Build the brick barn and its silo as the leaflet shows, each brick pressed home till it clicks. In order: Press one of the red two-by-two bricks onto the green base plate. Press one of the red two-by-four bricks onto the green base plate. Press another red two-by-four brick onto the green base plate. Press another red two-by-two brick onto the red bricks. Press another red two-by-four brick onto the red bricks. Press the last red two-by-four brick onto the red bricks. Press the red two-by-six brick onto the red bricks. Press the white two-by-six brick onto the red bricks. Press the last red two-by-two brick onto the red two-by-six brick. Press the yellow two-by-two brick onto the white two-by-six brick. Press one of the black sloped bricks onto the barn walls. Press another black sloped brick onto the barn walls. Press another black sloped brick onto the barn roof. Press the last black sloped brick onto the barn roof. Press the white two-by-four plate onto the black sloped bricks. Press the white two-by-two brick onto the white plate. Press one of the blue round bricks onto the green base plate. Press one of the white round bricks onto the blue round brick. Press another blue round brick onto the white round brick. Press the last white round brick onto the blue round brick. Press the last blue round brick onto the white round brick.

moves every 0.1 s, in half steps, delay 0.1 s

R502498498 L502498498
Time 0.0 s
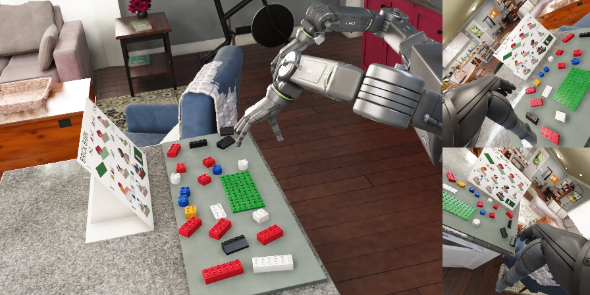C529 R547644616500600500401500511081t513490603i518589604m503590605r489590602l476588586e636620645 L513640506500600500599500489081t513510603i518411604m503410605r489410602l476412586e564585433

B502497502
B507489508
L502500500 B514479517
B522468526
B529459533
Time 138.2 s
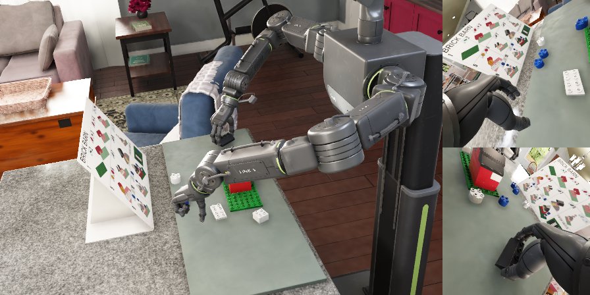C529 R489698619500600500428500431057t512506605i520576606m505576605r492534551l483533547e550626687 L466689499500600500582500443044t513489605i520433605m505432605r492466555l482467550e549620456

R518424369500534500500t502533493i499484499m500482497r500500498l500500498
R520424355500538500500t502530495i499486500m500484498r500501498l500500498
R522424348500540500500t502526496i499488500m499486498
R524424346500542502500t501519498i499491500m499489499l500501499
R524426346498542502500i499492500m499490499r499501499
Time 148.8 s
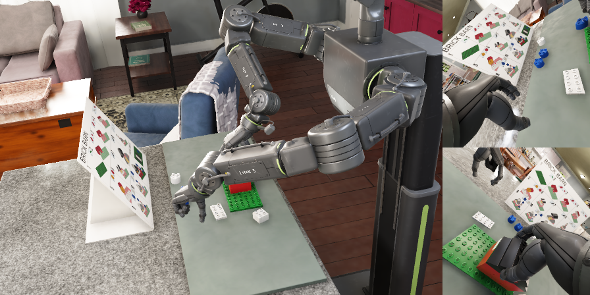C529 R498685553500600500401500486062t513502604i520577605m505577605r491536547l482535543e507601619 L466689499500600500582500443044t513489605i520433605m505432605r492466555l482467550e549620456

Rt500499500i500502500m500502500
Rt500494500i500505500m500505500r500499501l500500501
Rt500494500i500506500m500506500
R502500502i500503500m500504500r500499505l500498504
Rt500499500i500499500m500500501r500499504l500499503
Rl501499504
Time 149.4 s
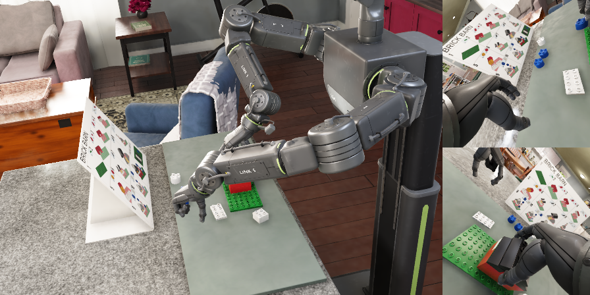C529 R498685553500600500401500486074t513496604i520583605m506583605r492534550l481534545e507601618 L466689499500600500582500443044t513489605i520433605m505432605r492466555l482467550e549619456

R502496502m500499500r500500502l501499503
R502486502
R501460510r500500502e512470516
R500436516t500503500i500498500m500498500r500500503l500500502e518454529
R500440516t500506501i500497500r500500502l500500501
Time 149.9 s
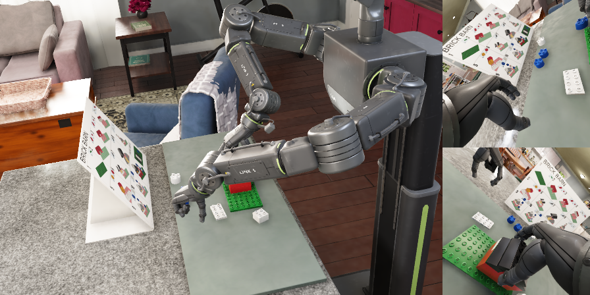C529 R498682553500600500401500486072t513497604i520581605m506582605r492534554l482533549e509597620 L466689499500600500582500443044t513489605i520433605m505432605r492466555l482467550e549620456

R501458510t500503500m500498500
Rt500507500i500493500m500493500
R502494502t500511500i500489500m500488500
R502504502t500512500i500488500m500488500
R502512502t500511500i500488500m500488500
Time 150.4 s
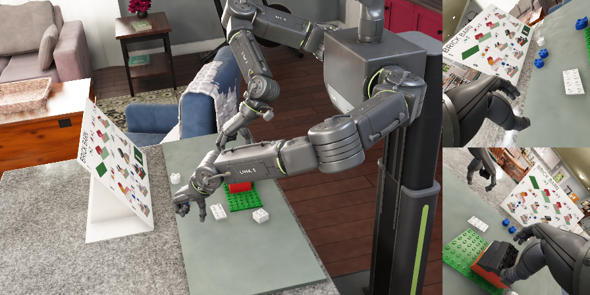C529 R497676555500600500401500486050t513508605i520570605m505571605r492534555l482533550e510594623 L466689499500600500582500443044t513489605i520433605m505432605r492466555l482467550e549619456

R504518503t500510500i500489500m500488500
R504522503t500508500i500495500m500495500
R502522502t500503500i500496500m500495500
R502522500m500498500
R500524500t501512497i499493498m500493498r500500499l500500499
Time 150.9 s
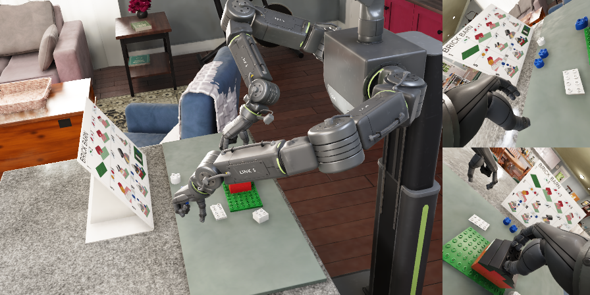C529 R498678555500600500401500486028t511518605i520558605m505559605r492534555l482533550e509596622 L466688499500600500582500443044t513489605i520433605m505432605r492466555l482467550e549619456

R500526500t503522494i498489497m499489496r500500497l501500498
R498526502t504523493i499490497m499490496
Rt503513497i500498500m500494498r500500498l501500498
Rt502502500i500502501m500497499r500500498l501500498
Rt501498502i500505502m501498500r500500498
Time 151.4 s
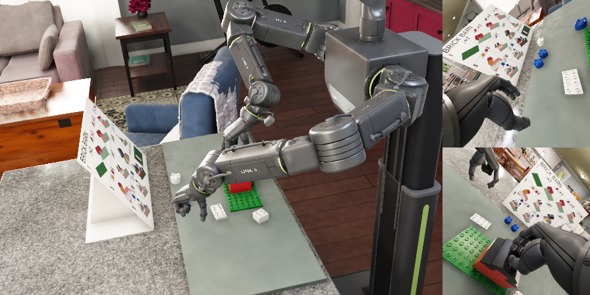C529 R498680555500600500401500486009t512530601i519548603m505556604r492534552l483533547e509597622 L467689499500600500582500443044t513489605i520433605m505432605r492466555l482467550e548620456

Rt501495503i500506502m501499500r500500498l500500498
Rt501493503i501506502r500500498
R497514504t501492503i501507502m501500500r500501499l500501499 L500500502t500503500i500497500m500498500
R499504504t501491503r500501500l500501500 L505504509498506500500t500508500i500492500m500492500
R500492502t501491503r500501502l500501501 L511510522498514500500t500513500i500487500m500487500
R502488502m500501501r500500502l500500502 L524514542500532500500t500513500i500487500m500487500
